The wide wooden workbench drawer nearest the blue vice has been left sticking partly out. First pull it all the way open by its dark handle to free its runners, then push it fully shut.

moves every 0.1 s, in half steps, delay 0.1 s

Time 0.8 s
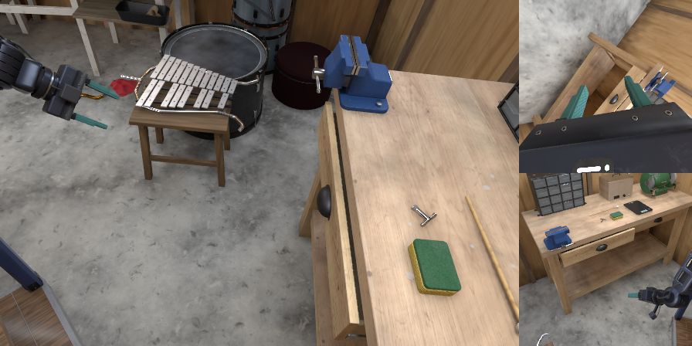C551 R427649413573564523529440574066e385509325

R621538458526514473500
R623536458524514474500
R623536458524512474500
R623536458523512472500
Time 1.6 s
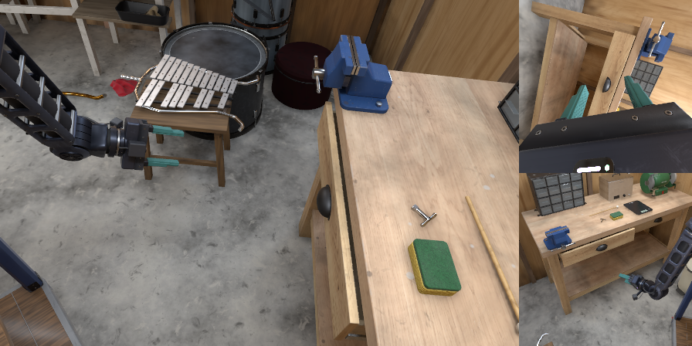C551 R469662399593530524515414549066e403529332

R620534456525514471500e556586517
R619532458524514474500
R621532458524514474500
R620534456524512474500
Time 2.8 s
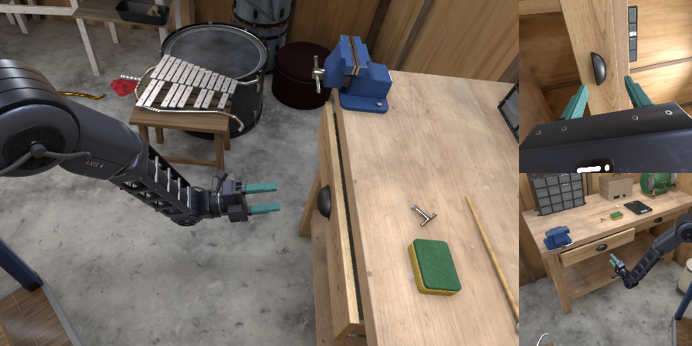C551 R531677378597476502475403509066e432579333

R547502489516510482500
R524500494509506489500
hold
R500500500
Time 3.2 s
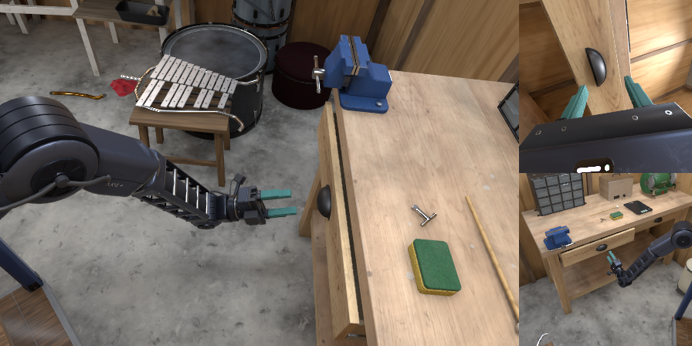C551 R539678376594466495466406502066e436592332

hold
R500500500500500500484
R526494503
R565486510
R594478511
R593476507
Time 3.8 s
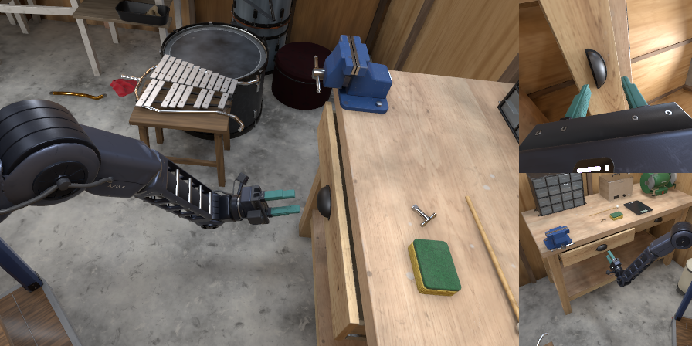C551 R542677376594466494466406502050e436593331

R573478503
R548484499
R526490499
R514494501500498500460
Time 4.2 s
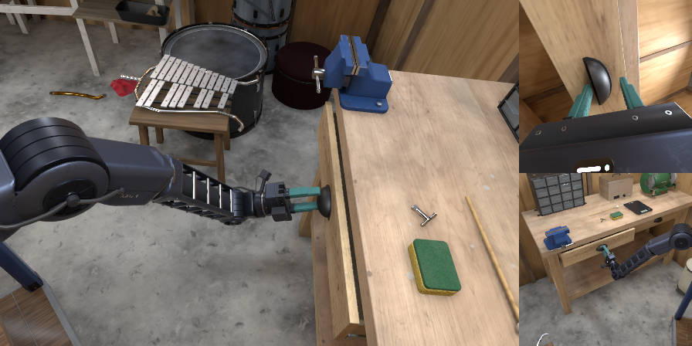C551 R556674377594466494466406502050e439598329

R506498499500498500460
R508498501500500500460
R508498501500500500500
R504500500500500500462
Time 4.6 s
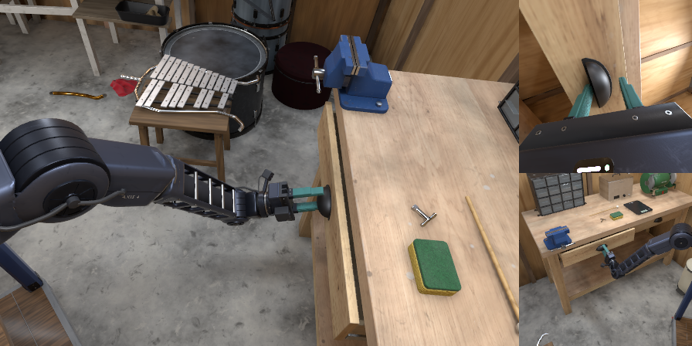C551 R558673377594466495466406502037e439598328

hold
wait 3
R478494500
R454488502
R416488504e483442514
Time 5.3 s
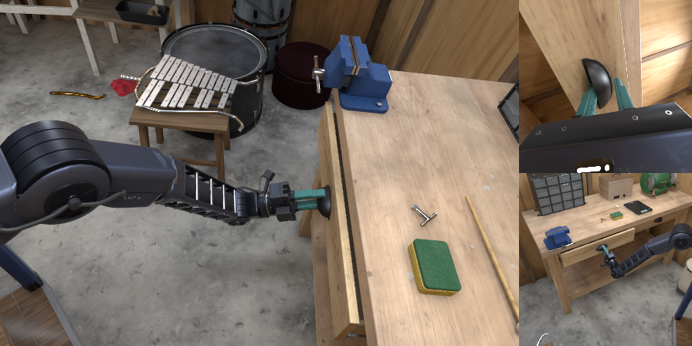C551 R558673377594466495466406502031e439598328

R384486505
R364486507
R354486508
R348486509
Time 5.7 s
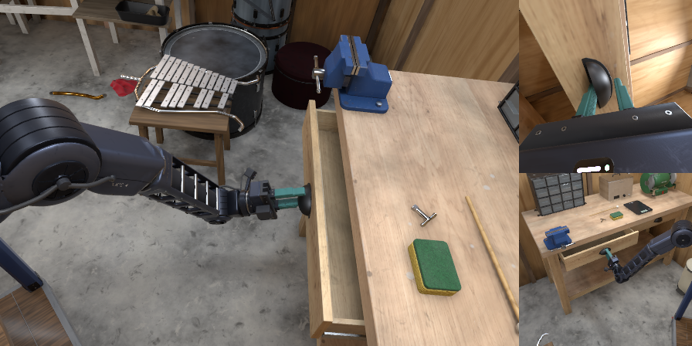C551 R543673378594466495466406502031e436590331

R346486509e444440546
R346486509e431444557
R346486511e425450559
R346486511e410454569
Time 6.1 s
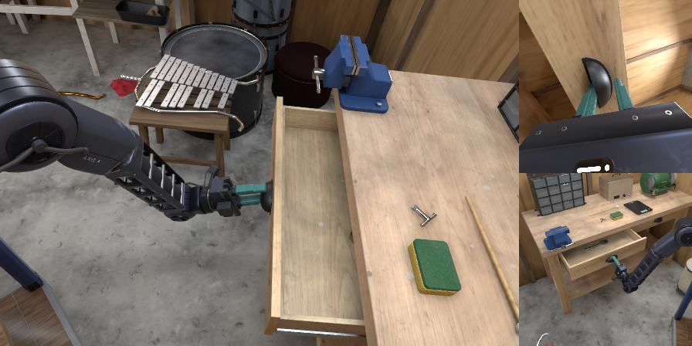C551 R519673379594466495466406502031e428581338

R348486511e410458565
R358486510e400464568
R374486510e411470557
R400486508e432476541
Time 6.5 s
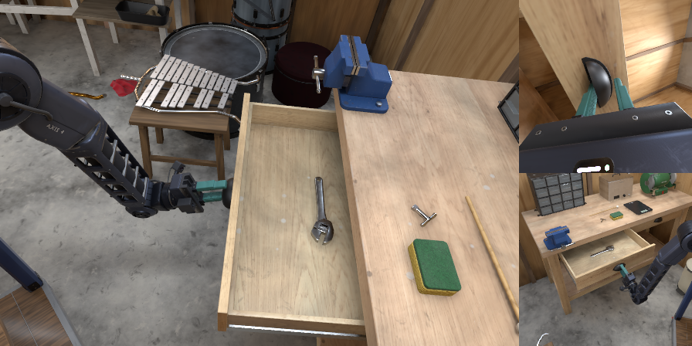C551 R495673380594467495467406502031e414575349

R424486507
R446486505
R458486506
hold
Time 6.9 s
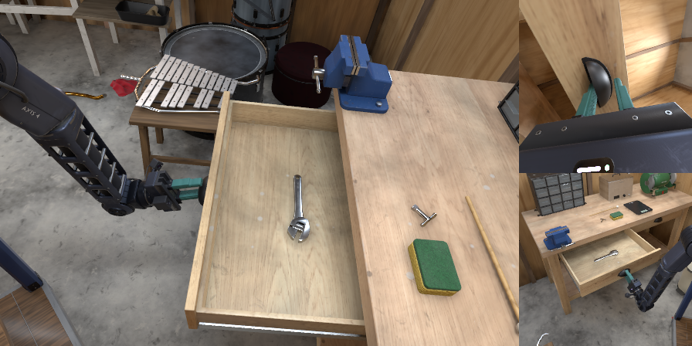C551 R482673381594467495467406502031e406573354

hold
R512492501
R550498497
R594498495
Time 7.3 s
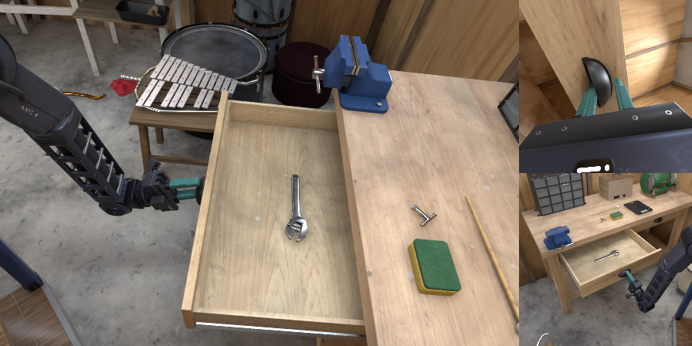C551 R481673381594466495467406502031e405573354

R634500493
R650500492
R648500492
R646500492
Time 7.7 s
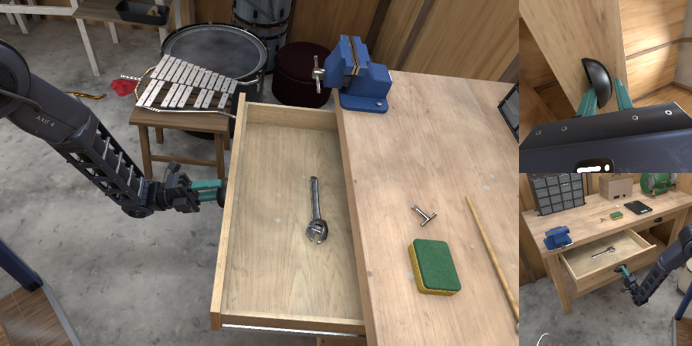C551 R498673380593465495465406502031e411577351

R646500492
R646500492
R644500492
R644500494
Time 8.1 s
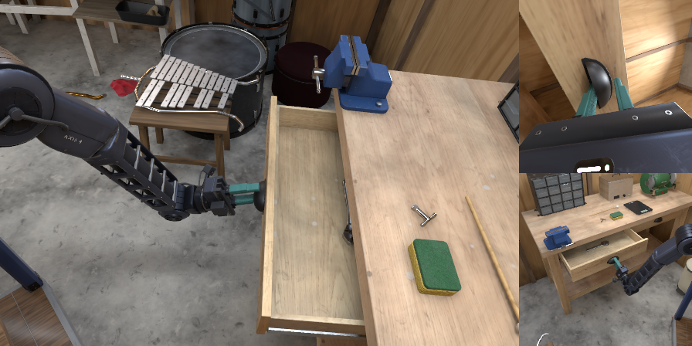C551 R521673379593465495465406502031e420583346

R644500494
R644500494
R644500494
R644500494
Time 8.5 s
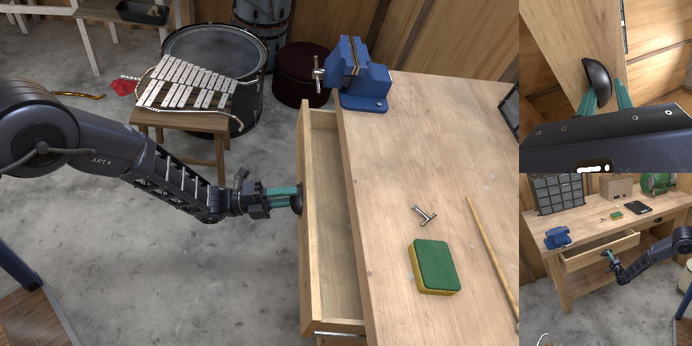C551 R544673377593465494465406502031e428592341

R640500494
R628500496
R612500495
R588500497
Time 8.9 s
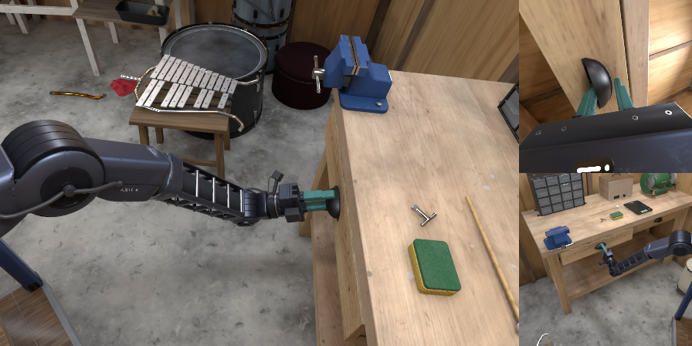C551 R566673376594465494465406502031e435605333

R568500497
R548500499
R534500501
R524500500
